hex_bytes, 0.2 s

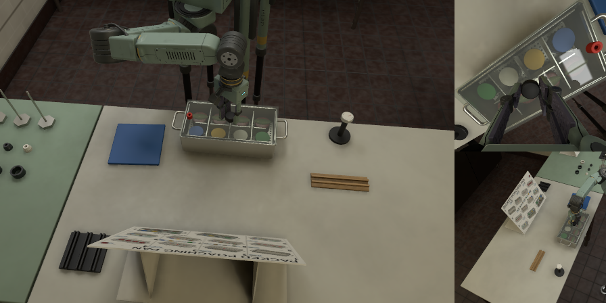R 12 826 712, 0 100 0, -77 0 64, 32. Base. Camera 933, 0 82 57, 100 0 0

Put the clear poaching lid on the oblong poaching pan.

827819807800800800C6F800800800
